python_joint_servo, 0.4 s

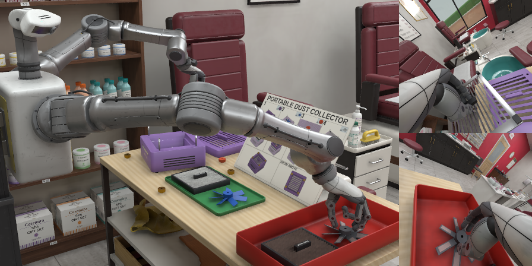R joints 83 81 -115 58 -84 35 -134, 670 -686 41, 0 0 -100, 71 -71 0, 36, tips 14 25 134, 26 77 136, 7 77 136, -11 43 71. L joints 108 53 -106 71 -94 60 -117, 780 217 204, 0 0 -100, -94 -34 0, 7, tips 16 -37 134, 25 -60 135, 8 -59 134, -11 -47 60. Torso joints 644. Base. Camera -277 -1427 669, 52 80 -31, 84 -55 -1
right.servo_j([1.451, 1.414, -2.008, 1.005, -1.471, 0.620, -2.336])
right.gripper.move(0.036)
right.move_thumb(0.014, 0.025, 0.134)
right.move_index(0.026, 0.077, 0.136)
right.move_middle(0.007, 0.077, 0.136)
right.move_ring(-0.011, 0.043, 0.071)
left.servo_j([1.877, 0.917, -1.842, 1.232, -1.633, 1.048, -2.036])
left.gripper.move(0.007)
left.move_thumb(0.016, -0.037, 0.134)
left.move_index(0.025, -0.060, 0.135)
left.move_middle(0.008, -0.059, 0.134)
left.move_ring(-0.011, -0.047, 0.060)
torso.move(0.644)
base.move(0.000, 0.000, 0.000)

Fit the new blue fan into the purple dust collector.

right.servo_j([1.549, 1.501, -1.996, 1.169, -1.547, 0.664, -2.348])
right.gripper.move(0.037)
right.move_thumb(0.014, 0.024, 0.134)
right.move_middle(0.007, 0.076, 0.135)
left.gripper.move(0.000)
left.move_thumb(0.013, -0.057, 0.127)
left.move_index(0.024, -0.053, 0.132)
left.move_middle(0.006, -0.049, 0.128)
left.move_ring(-0.011, -0.046, 0.060)
